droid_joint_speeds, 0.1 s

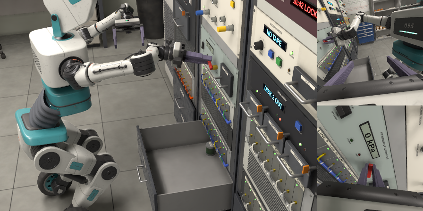R joints 115 45 -118 113 -157 92 43, 634 -342 652, 83 -54 -17, -12 -46 88, 16. L joints 62 38 -37 93 -52 90 -55, 411 61 632, -33 -86 -38, -93 37 -2, 128. Torso joints 152. Camera -289 -1766 1471, 36 77 -53, 90 -44 -4

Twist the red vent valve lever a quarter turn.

[0.08, 0.25, 0.14, 0.08, 0.22, -0.26, 0.40, 1.00, -0.01, 0.00, -0.01, 0.01, -0.01, -0.01, -0.01, 0.00, 0.007]
